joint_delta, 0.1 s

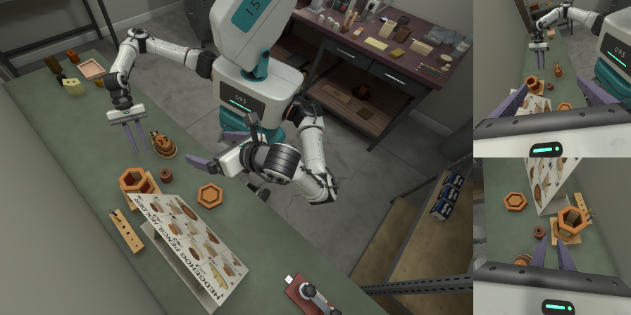R joints 114 73 -106 111 -68 62 -24, 478 -243 1027, 30 49 -82, 85 -53 0, 25. L joints 89 33 -36 83 120 -101 143, 435 79 1266, -11 -79 -60, -97 21 -10, 128. Torso joints 350. Base. Camera 717 319 1789, -48 -26 -84, -56 82 7

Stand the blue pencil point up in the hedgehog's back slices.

R481415509413496479522500 B500500500
